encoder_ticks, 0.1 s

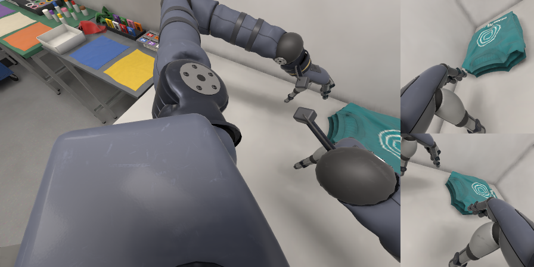R joints 84 1 -87 120 39 -101 102, 393 133 1002, 14 14 -98, 96 21 17, 96, tips 15 -12 123, 21 106 124, 4 106 125, -13 107 122, -28 104 102. L joints 66 90 -75 125 55 -38 40, 495 348 971, 23 -5 -97, -95 20 -24, 96, tips 15 12 123, 21 -106 124, 4 -107 126, -13 -107 122, -28 -104 102. Torso joints 679. Base. Head 80 62. Camera 65 62 1371, 8 46 -88, 98 -17 0
3007,2054,1055,3414,2492,896,3204,96,15,-12,123,21,106,124,4,106,125,-13,107,122,-28,104,102,2801,3077,1193,3473,2671,1616,2501,96,15,12,123,21,-106,124,4,-107,126,-13,-107,122,-28,-104,102,679,0,0,2048,2958,2753

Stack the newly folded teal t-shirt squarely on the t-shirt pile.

3007,2051,1055,3414,2492,894,3205,96,16,-12,123,21,106,124,4,106,125,-13,107,122,-28,104,103,2801,3082,1193,3474,2677,1618,2495,96,15,12,123,21,-107,124,4,-107,126,-13,-107,122,-28,-105,102,679,-10,0,2098,2958,2753
